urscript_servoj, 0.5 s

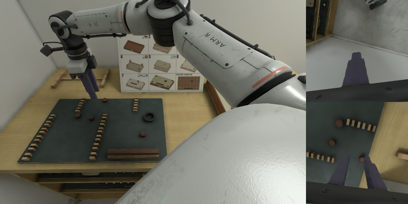R joints 103 14 -115 52 -67 82 -21, 609 -153 85, 0 0 -100, 81 -59 0, 36. L joints 93 82 -73 123 101 -107 115, 336 368 160, 0 0 -100, -95 31 0, 0. Torso joints 356. Base. Head -42 46. Camera 130 -54 466, 52 -47 -72, -67 -74 0
servoj([1.7968, 0.2472, -2.0035, 0.9035, -1.1647, 1.4240, -0.3628]) # right
rq_move(184) # right
servoj([1.6255, 1.4353, -1.2748, 2.1435, 1.7700, -1.8601, 1.9987]) # left
rq_move(255) # left
set_torso([0.356])
set_base([0.000, 0.000, 0.0000])
set_head([-0.7334, 0.8032])

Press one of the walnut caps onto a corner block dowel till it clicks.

servoj([1.7719, 0.3146, -2.0232, 0.9377, -1.1817, 1.3829, -0.3108]) # right
set_base([0.000, 0.000, 0.0001])
